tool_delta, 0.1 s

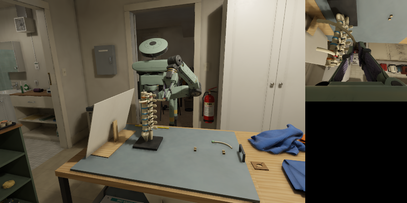R 65 215 971, -28 77 -58, 93 8 -35, 12. Base. Camera 1355, -1 24 97, 100 4 0

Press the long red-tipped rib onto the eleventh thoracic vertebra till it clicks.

R449470478495509497488 B500500500
